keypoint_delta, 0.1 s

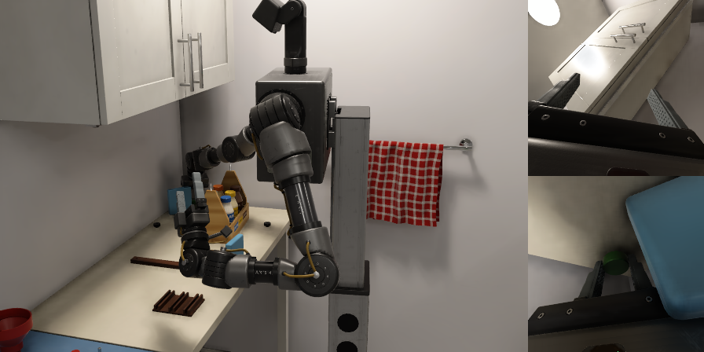R -315 797 2401, -13 94 31, -93 0 -37, 39. L -204 446 1450, -16 -77 62, -46 62 64, 110. Base. Camera 824, 0 28 96, 100 1 0

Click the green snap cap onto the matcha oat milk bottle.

R499454498464500486536500515 L500500499 B500500500
